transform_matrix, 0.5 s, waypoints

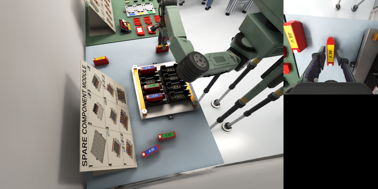R 549 -249 918, 0 1 -100, -6 100 1, 32. Base. Camera 805 451 1596, -8 -48 -87, -98 19 -2
matrix: -0.998 -0.057 0.005 0.549 -0.057 0.998 0.008 -0.249 -0.005 0.008 -1.000 0.918; gripper: 0.032
base: 0.000 0.000 0.000

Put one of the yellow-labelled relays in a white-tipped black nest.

matrix: -0.998 -0.056 0.003 0.549 -0.055 0.998 0.004 -0.249 -0.003 0.004 -1.000 0.906; gripper: 0.013
